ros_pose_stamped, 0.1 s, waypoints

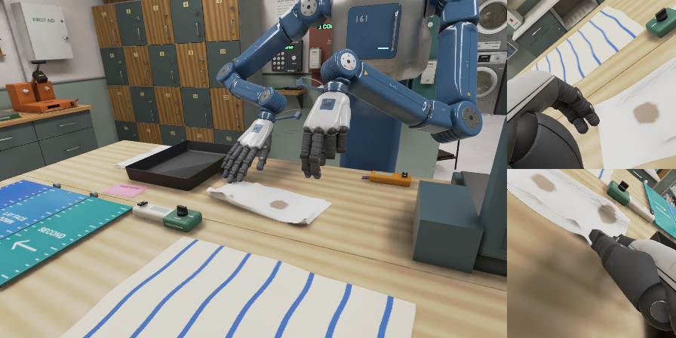R 532 -306 -14, 0 0 -100, 98 -18 0, 42, tips 78 147 106, 38 204 137, 7 218 145, -25 205 138, -56 174 121. L 696 -51 111, -1 1 -100, -100 0 1, 70, tips 21 -21 176, 33 -112 178, 9 -112 178, -14 -57 94, -30 -56 85. Camera 1476 151 417, -83 -42 -37, -44 90 -4
right_pose: {position: {x: 0.5322, y: -0.3057, z: -0.0137}, orientation: {x: 0.767, y: 0.642, z: 0.001, w: 0.001}}
right_gripper: {position: 0.0424}
right_thumb: {thumb_x: 0.0785, thumb_y: 0.1472, thumb_z: 0.1058}
right_index: {index_x: 0.0377, index_y: 0.2035, index_z: 0.1373}
right_middle: {middle_x: 0.0066, middle_y: 0.2184, middle_z: 0.1447}
right_ring: {ring_x: -0.0249, ring_y: 0.2052, ring_z: 0.1381}
right_little: {little_x: -0.0563, little_y: 0.1744, little_z: 0.1210}
left_pose: {position: {x: 0.6957, y: -0.0509, z: 0.1113}, orientation: {x: 0.708, y: -0.706, z: -0.006, w: 0.001}}
left_gripper: {position: 0.0699}
left_thumb: {thumb_x: 0.0212, thumb_y: -0.0208, thumb_z: 0.1764}
left_index: {index_x: 0.0335, index_y: -0.1118, index_z: 0.1777}
left_middle: {middle_x: 0.0088, middle_y: -0.1122, middle_z: 0.1780}
left_ring: {ring_x: -0.0142, ring_y: -0.0573, ring_z: 0.0941}
left_little: {little_x: -0.0304, little_y: -0.0557, little_z: 0.0848}

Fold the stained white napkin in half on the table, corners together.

right_pose: {position: {x: 0.5306, y: -0.3167, z: -0.0139}, orientation: {x: 0.741, y: 0.671, z: -0.001, w: -0.003}}
right_gripper: {position: 0.0417}
right_thumb: {thumb_x: 0.0785, thumb_y: 0.1472, thumb_z: 0.1057}
right_index: {index_x: 0.0376, index_y: 0.2039, index_z: 0.1379}
right_middle: {middle_x: 0.0056, middle_y: 0.2174, middle_z: 0.1448}
right_ring: {ring_x: -0.0249, ring_y: 0.2053, ring_z: 0.1380}
right_little: {little_x: -0.0566, little_y: 0.1736, little_z: 0.1218}
left_pose: {position: {x: 0.6964, y: -0.0506, z: 0.1113}, orientation: {x: 0.709, y: -0.705, z: -0.006, w: 0.000}}
left_gripper: {position: 0.0711}
left_thumb: {thumb_x: 0.0213, thumb_y: -0.0208, thumb_z: 0.1764}
left_index: {index_x: 0.0344, index_y: -0.1117, index_z: 0.1778}
left_middle: {middle_x: 0.0089, middle_y: -0.1130, middle_z: 0.1776}
left_ring: {ring_x: -0.0142, ring_y: -0.0573, ring_z: 0.0942}
left_little: {little_x: -0.0301, little_y: -0.0557, little_z: 0.0852}
